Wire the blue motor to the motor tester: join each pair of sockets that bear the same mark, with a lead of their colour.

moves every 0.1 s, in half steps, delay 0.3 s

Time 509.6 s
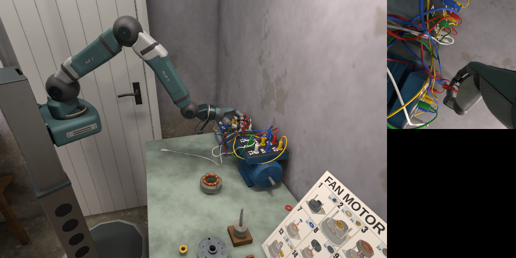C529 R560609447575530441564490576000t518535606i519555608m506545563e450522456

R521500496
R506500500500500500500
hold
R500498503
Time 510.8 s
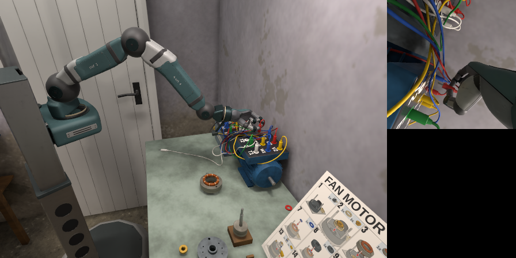C529 R569611446575530440564491576000t518535606i519555608m506545563e454529456

R500512500
R500510500
R500508500
hold
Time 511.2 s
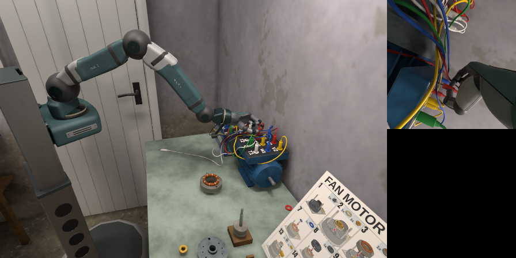C529 R569614446574530440565491576000t518535606i519555608m506545563e455530456

R500504500
hold
hold
R499506499
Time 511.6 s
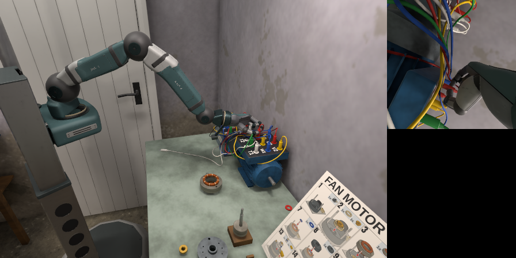C529 R569615446574530440565491576000t517535606i519555608m506545563e455531456

R499508499
R499510499
R499510499501500501500
R500510500
hold
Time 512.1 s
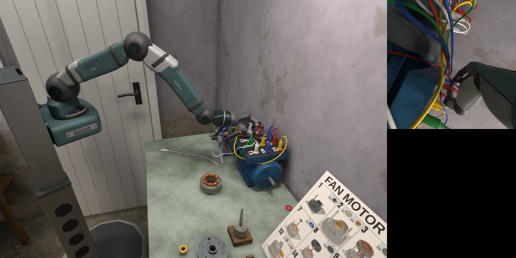C529 R569615446575530440565491576000t517535606i519555608m506545563e455531456

hold
hold
R499506499t503518490i503483489
R499508499t503519489
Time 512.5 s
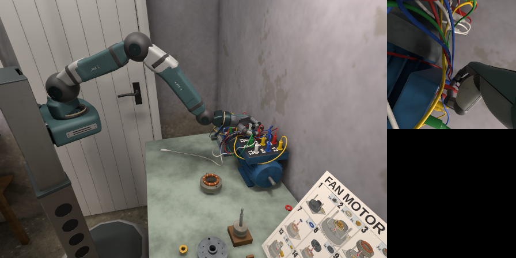C529 R569616446574530440565491576000t517535606i519555608m506545563e455532456

R500510500
R500510500
hold
hold
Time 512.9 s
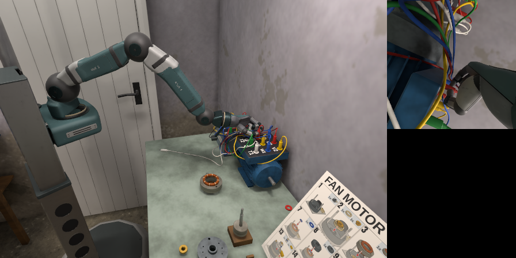C529 R569616446574530440565490576000t517535606i519555608m506545563e455532455

R503502500500500500500
hold
hold
R500502500
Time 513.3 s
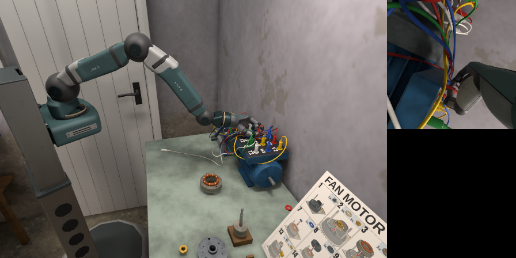C529 R569616446574530440565490576000t517535606i519555608m506545563e455532456

R500500500
hold
hold
hold
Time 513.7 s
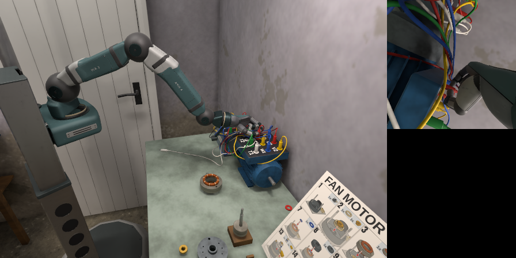C529 R569616446574530440565490576000t517535606i519555608m506545563e455532456

hold
R500504500t502517490i503485490m500500501
R500508500t501507497i501496496m500499505
R499510499t501495500i499508499m500500506
Rt500491501i498513500m500498508
Rt501489502i498513500m500498505
Rt500493501i499509501m500499504
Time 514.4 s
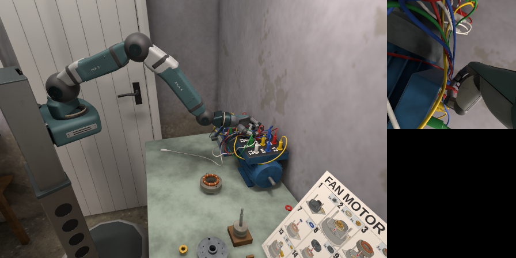C529 R569617446574530440565490576001t516535606i519557608m506544566e456532456

Rt500498499i499505500m500501503
hold
hold
hold
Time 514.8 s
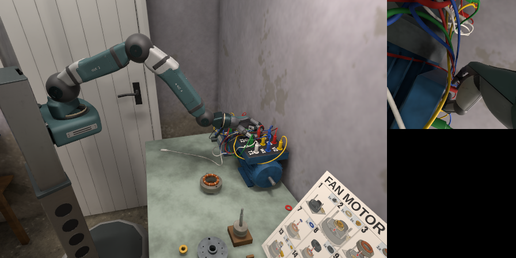C529 R569618446574530440565490576017t517525607i517570608m506543573e456533455

R500498500500500503500i500499500
R496494501501500507500
R487494504501500516500
R480496506503500525500i500499500
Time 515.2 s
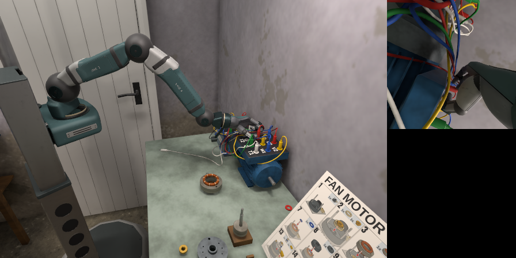C529 R569617446574531440565491576017t517525606i517571607m506544574e456532455

R480500503507502533500i500498500
R486502497509504534500
R490504493509504534500
R493506493507506530500
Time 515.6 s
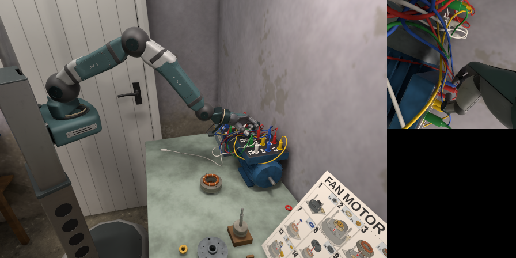C529 R565618447566547441566501575016t517525606i517569607m506544574e452526456

R494510494506504520500
R494514494
R493514493501502504500
R489506489
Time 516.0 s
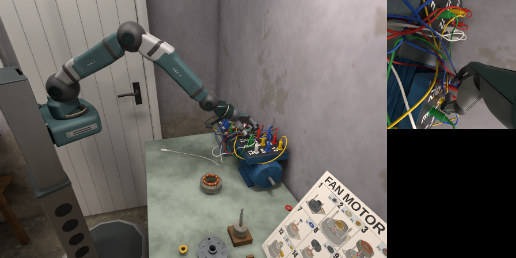C529 R563619445555560442567509573016t517525606i517569607m506544574e451523455

R486498489500502500500
R487490490
R493480496501502499500
R504470504506502497500i500500501
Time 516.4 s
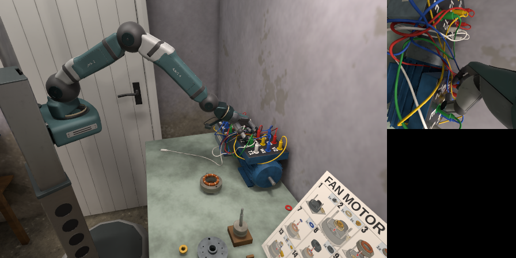C529 R561621443553561441568510572016t517525606i517569607m506544574e451523454

R517466514510504493500
R524470521517508489500
R526474523520508489500
R521482518516506490500i500500499
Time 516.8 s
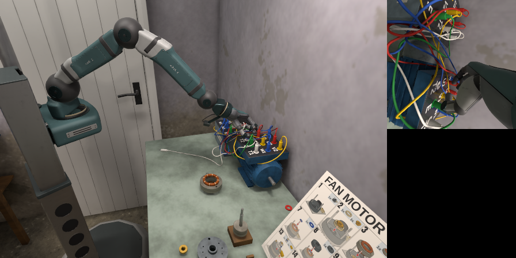C529 R561615444554562443570505571016t517525606i517569608m506544574e449520455

R514488511510504493500
R506496506
hold
hold
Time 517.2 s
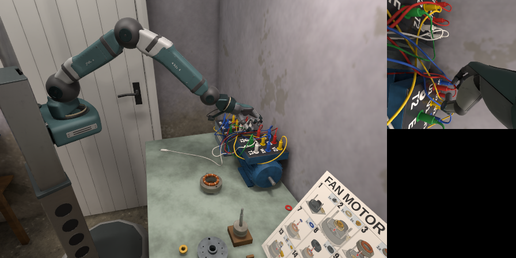C529 R566611448556564447573492567016t517525606i517569607m506544574e449520456

R508500491t501505500i501495500
R514500483500502500500
R514500483500502500500
R511500489500502500500t500501499m500500499
R506498494t500501500m500499500
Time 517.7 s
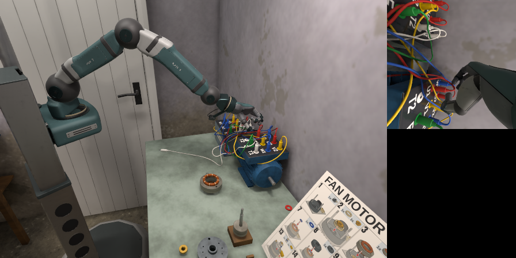C529 R567611447555564447574492567011t518529606i518565607m506544574e450522455

Rt500500499i500497499m500500499
Rt500500501i500500501m500500501
hold
hold
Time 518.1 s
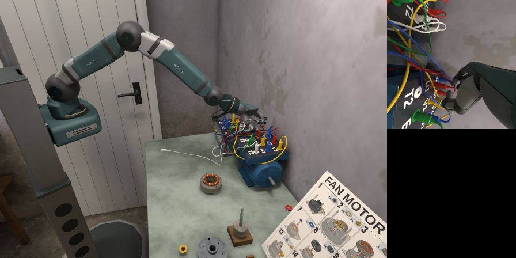C529 R569611445555564446575492566008t518531606i518563607m506543574e451523455

R501500499t500505500i500495500
R504502499
Ri500495500
R503500500t500502500i501495500
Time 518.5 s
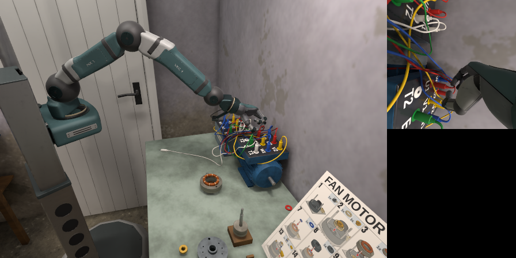C529 R569611445555564446575492566007t518531607i518562608m506544575e451523455

Ri501495500
Rt500502500i501495500
Rt500502500i500495500
Rt500503500i500495499
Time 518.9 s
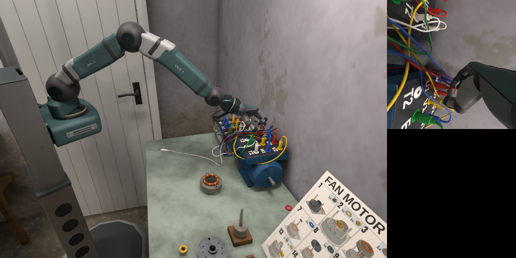C529 R569611445555564446575492566000t518536607i519556608m507544575e451523455

Rt500504499i501495498
Rt500505499i501495498
Rt500501499i500498499
R497504500t501509495i502491494m500500498
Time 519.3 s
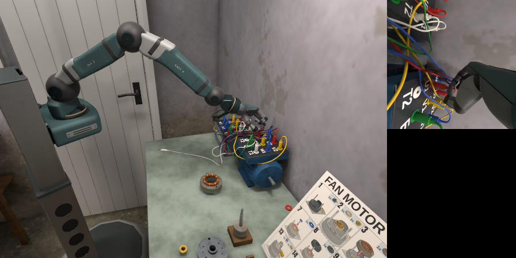C529 R569611445555564446575492566000t518537607i519552608m507544575e451523455

R496508501t502518488i504483487m500500497
R497514500t503521485i505481484m500500497
R500524497t503520487i504482486m500500497
R501532496m500500497
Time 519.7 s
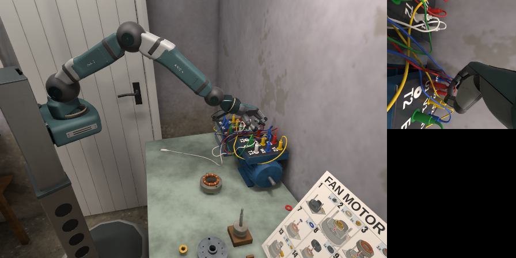C529 R569612445555564446575492566000t518540605i520549607m507544572e451523455

R501538496t502520487m500500497
R503538497t503520486i505481486m500500497
R503538497m500500497
Rt503521486i505481486m500500497
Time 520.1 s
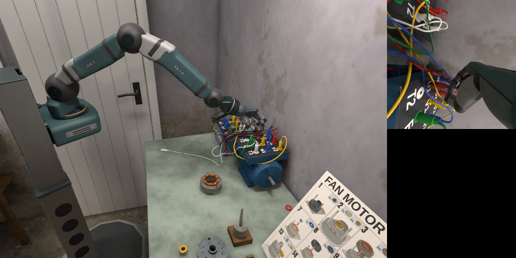C529 R569613445555564446575491566000t518540605i520549606m507544569e452525454

R501538496t503521485i505480485m500500497
Rt503522485m500500497
Rt503522484i505480484m500501498
R507506501500500500500
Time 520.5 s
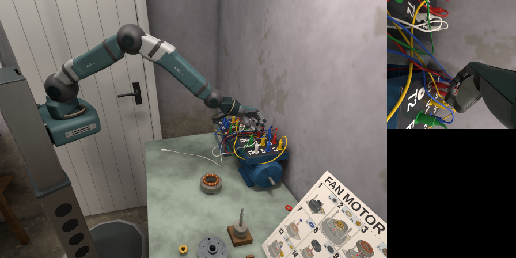C529 R569613445556564446575490566000t518540605i520549606m507544565e452525454

Rm500501499
Rt503523484
hold
R501502501500500500500i505480483
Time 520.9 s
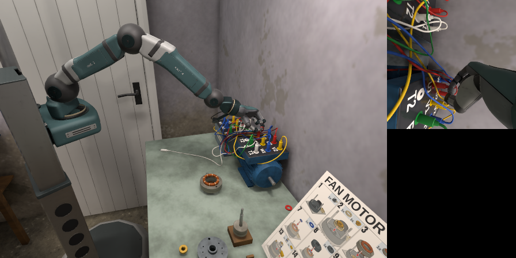C529 R570613445555564447575490566000t518540605i520549606m507545563e452525455

hold
hold
hold
hold
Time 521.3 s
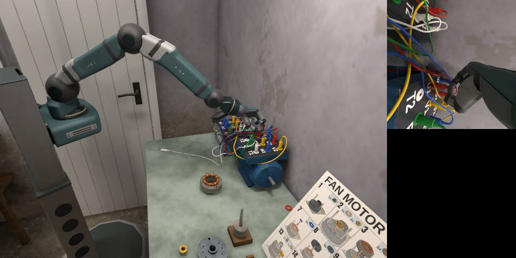C529 R570613445555564447575490566000t518540605i520549606m507545563e452524455

R501514499499500501500t503520486i504483486m500500501
R500532494497500503500t501508495i501496495m500498504
R499538493t500495500i499510500m499499506
R499540496t499490503i498514502m499499509
Rt499487505i497515504
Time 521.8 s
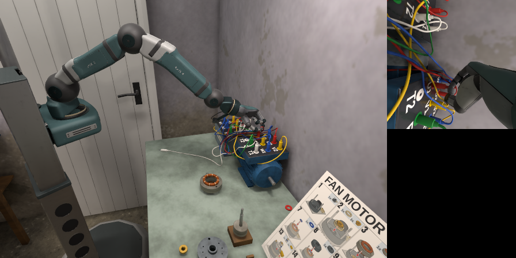C529 R570613445556563446574490566000t518540605i520550606m507544564e452525455

Rt502489504i497511503m500500505
R500516494t504490505i497508502
R500518492t506491504i498505501
Rt502500500
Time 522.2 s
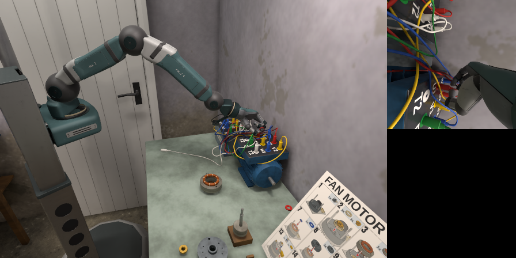C529 R569617445555564446575492566009t515530606i517565608m506543574e453526455

Rt500504499i499501500
R500498500i499499500
R497488503
R493470507i499498501
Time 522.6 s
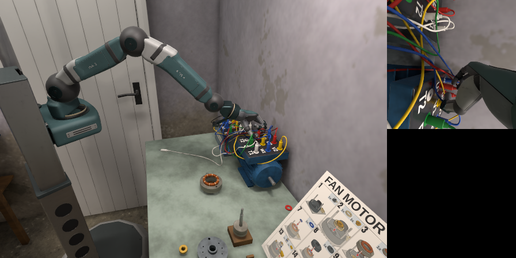C529 R569617445555564446575492566013t518528607i517568608m506544574e453527454

R487452513500498500500m500500501
R475446526500496500500i500498500
R458444540500494500500i500498499
R435468545501494504500
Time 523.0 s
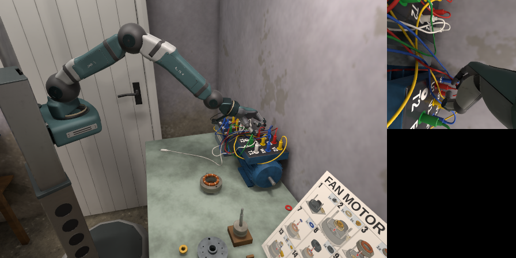C529 R567610447555564447574492567010t518530607i517566609m506543574e450522455

R415504545503494508500i500498499
R417526538501494510500
R434532527501496510500
R446532520503498508500
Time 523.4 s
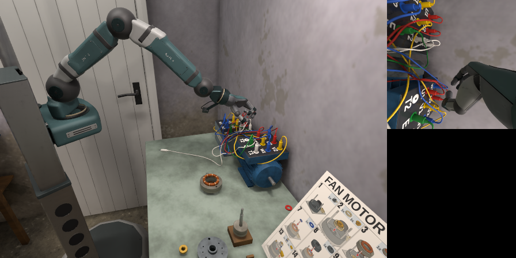C529 R552606456556566450571493570009t518530607i518564608m506543575e442510458

R449532517503498508500
R449530517501498507500
R449528517501498507500
R449528520501498507500
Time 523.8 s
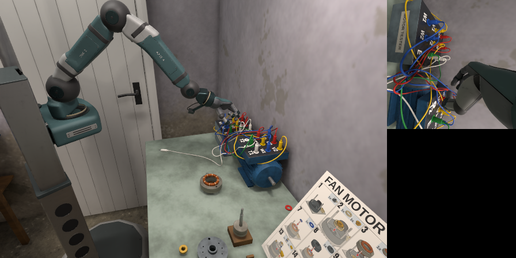C529 R542612460553570452570496571009t518530607i518564608m506543575e438507460

R449530520501496507500
R451530519501496507500
R451528519501498507500
R449528517501496507500
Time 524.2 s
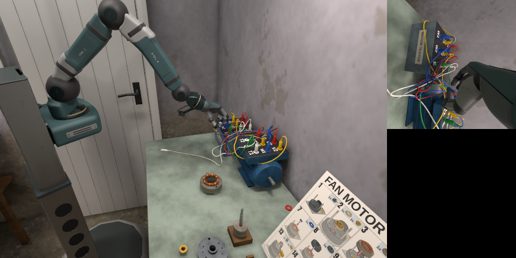C529 R529619465550573454568499573009t518530607i518564608m506543575e437505462

R451528519501496507500
R451530519501496507500
R451530519501496507500
R448530519500496508500
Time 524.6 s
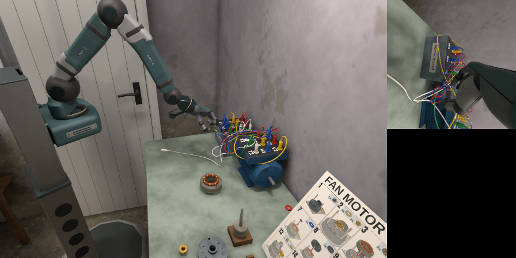C529 R518625469548576455567502575009t518530607i518564608m506543575e436504464

R448528519501496507500
R451528519501496507500
R451530519501496507500
R451530519500496508500
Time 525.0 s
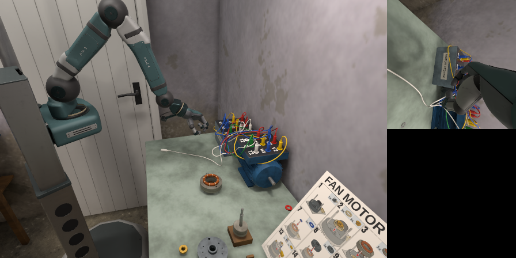C529 R509631472546578457565504576009t518530607i518564608m506543575e436505466

R449530520500496508500
R449530520500494506500
R449528520500494506500
R451528519500494508500
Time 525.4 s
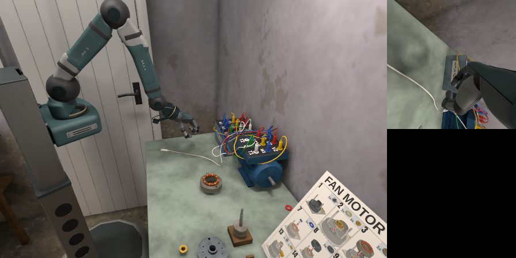C529 R498637476542581459562508578009t518530607i518564608m506543575e436506469

R449530520500494508500
R448530519500494506500
R448530519500494506500
R451528519500494508500
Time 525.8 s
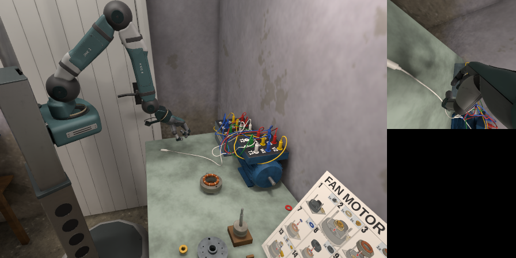C529 R485645481540583461557511581009t518530607i518564608m506543575e438508473

R449528520500492508500
R449530520499492507500
R449530520500492506500
R462522516500494506500
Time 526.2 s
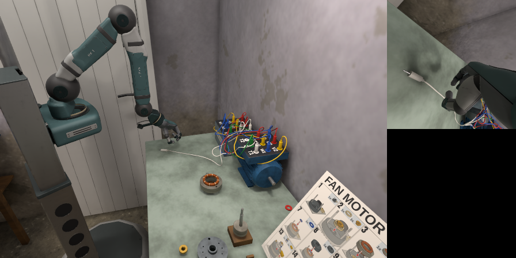C529 R476650484538584462553514584009t518530607i518564608m506543575e440512477

hold
hold
hold
R492508494496496501500
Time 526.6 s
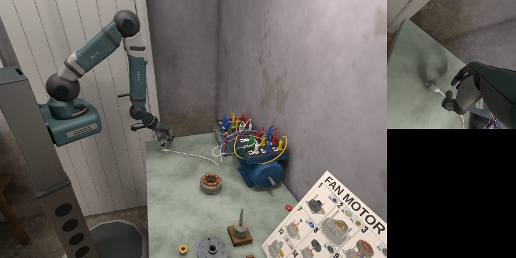C529 R468655487537585463549516586009t518530607i518564608m506543575e441515481

R483518489493494504500
R483528486492494506500
R487532487493494504500
R493526493
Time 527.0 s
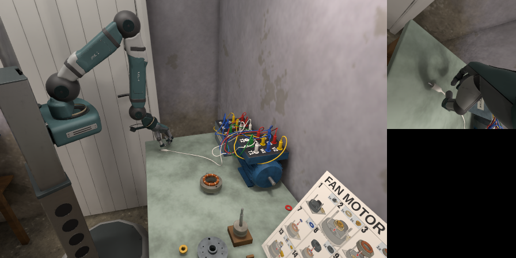C529 R466656486536585462547519586009t518530607i518564608m506543575e442516482

R496518499
hold
R500502500
hold
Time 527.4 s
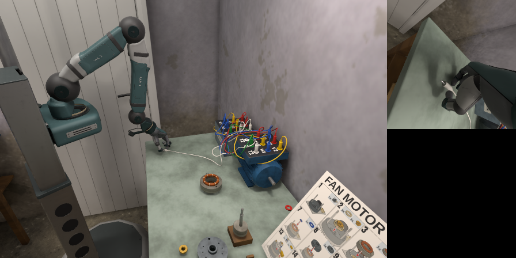C529 R465662484536584460544522587008t518530607i518563607m506543575e445521482

hold
Rt500501499i500499500m500500499
Rt500503499i500497499m500500498
Rt500505498i501495498m500500497
Rm500500497
Rt500503499m500500497
Rt500502500i500498500m500500497
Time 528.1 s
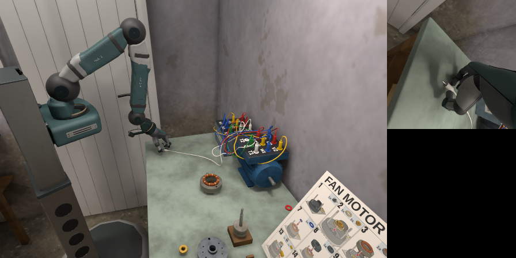C529 R464662484536584460544522587006t518532606i518562607m506543573e446522483

R501500501501502501500t500501500m500500497
R501500501504508504500i500499501m500500497
R503502503510518510500m500500497
R503502506514526514500t500501500m500501498
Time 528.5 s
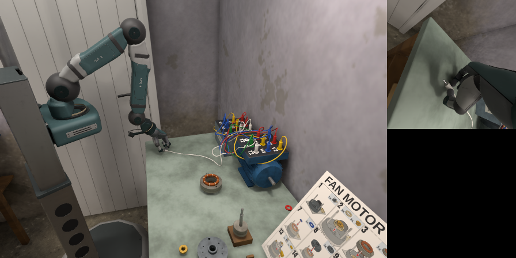C529 R464662484536585460544522587001t518535605i518559606m506543569e446522482

R503502506514530514500i500499500m500501500
R503502506514530514500m500500501
R501502507516532513500m500500502
R501502507517534511500
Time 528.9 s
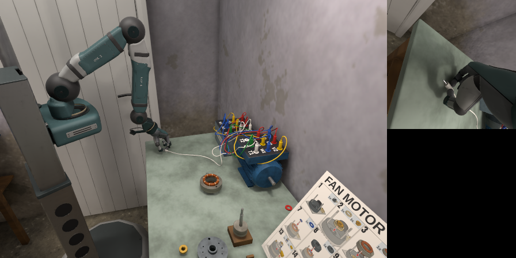C529 R464663485523590463555520581001t517535605i518559607m506544566e445520482

R501502504517534511500t501501501m500500502
R501504504516532510500t501500501m500500503
R501504504517532508500
R501502504517534506500i500500501m500500502
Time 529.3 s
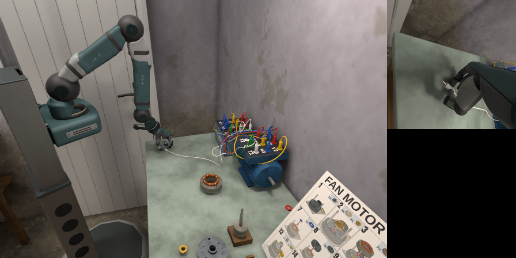C529 R464663487505596471573516566002t517535606i518558607m506544568e444519481

R501502504517534506500i500501501m500500502
R501502504517534506500
R501502504518534504500
R501504504520532503500
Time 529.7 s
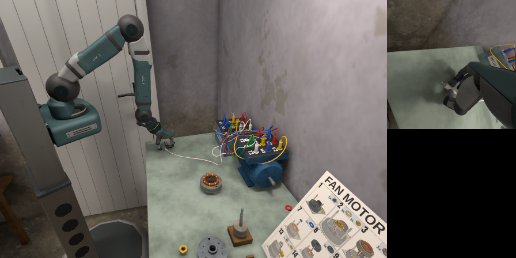C529 R464663488495598482585513550002t517534606i518558607m506544570e445519480

R501502504518532501500m500500501
R500502503518532501500
R500504503520532500500
R500504506521532499500
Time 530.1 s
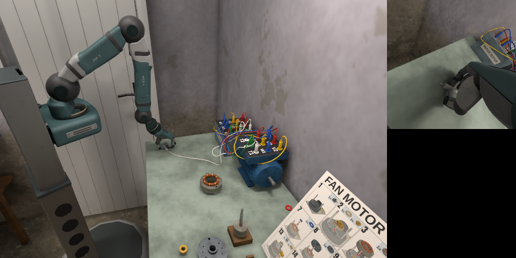C529 R464664490490599498595511530002t517534606i519559608m506544572e445520480

R500502506523532497500
R499502504523530497500
R499504501523530494500
R500504500524528493500
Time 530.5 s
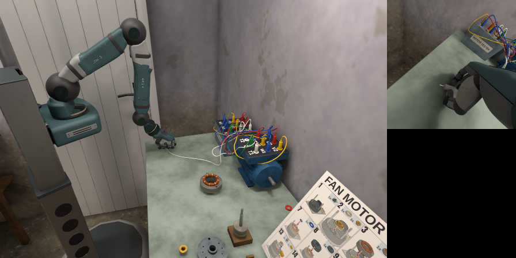C529 R464664492491598516599508508002t517534606i518559608m506544572e447523480

R499504499525528491500
R497504500525526489500
R497504500524522490500
R499504499520516491500
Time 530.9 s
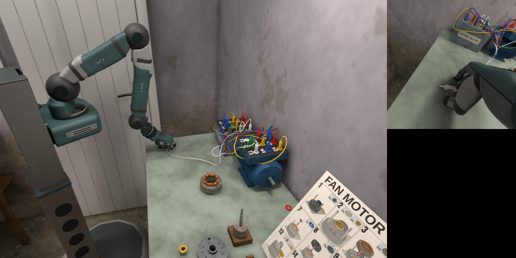C529 R464664493501594534599504487003t518534606i519559608m506544572e450528480

R499504499511510494500
hold
hold
R500504500500500500500i500498499
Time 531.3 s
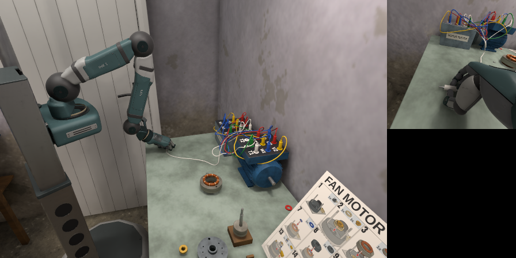C529 R464664493513587547596500473003t518534606i519560608m506544572e453535481

Rt500505498i501495498m500500499
Rt501510495i502491495m500500497
Rt501513494i502488494m500500497
Rm500500497
